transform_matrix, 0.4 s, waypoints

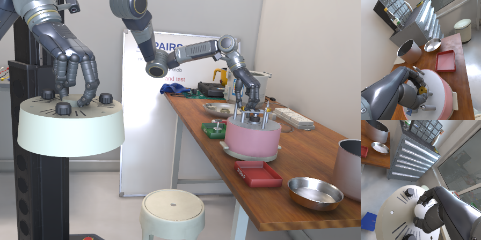R 408 -268 306, 0 0 -100, 99 15 0, 32, tips 14 23 124, 23 70 125, 6 71 125, -10 43 56, -22 42 51. L 444 456 187, -1 0 -100, -99 12 1, 15, tips 15 -33 124, 24 -62 125, 6 -63 125, -10 -41 57, -21 -40 52. Base. Camera 928 -674 460, -53 80 -28, 81 58 9
right matrix: -0.145 0.989 -0.002 0.408 0.989 0.145 0.000 -0.268 0.001 -0.002 -1.000 0.306; gripper: 0.032; thumb: 0.014 0.023 0.124; index: 0.023 0.070 0.125; middle: 0.006 0.071 0.125; ring: -0.010 0.043 0.056; little: -0.022 0.042 0.051
left matrix: -0.116 -0.993 -0.007 0.444 -0.993 0.116 0.001 0.456 -0.001 0.007 -1.000 0.187; gripper: 0.015; thumb: 0.015 -0.033 0.124; index: 0.024 -0.062 0.125; middle: 0.006 -0.063 0.125; ring: -0.010 -0.041 0.057; little: -0.021 -0.040 0.052
base: 0.000 0.000 0.000

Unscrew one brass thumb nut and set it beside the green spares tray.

right matrix: -0.145 0.989 -0.002 0.408 0.989 0.145 0.000 -0.267 0.000 -0.002 -1.000 0.307; gripper: 0.017; thumb: 0.017 0.050 0.116; index: 0.022 0.056 0.121; middle: 0.006 0.058 0.120; little: -0.021 0.041 0.052
left matrix: 0.704 -0.710 -0.008 0.444 -0.710 -0.704 0.001 0.456 -0.006 0.005 -1.000 0.186; gripper: 0.001; thumb: 0.017 -0.045 0.120; index: 0.023 -0.056 0.123; middle: 0.006 -0.057 0.123; little: -0.021 -0.041 0.051
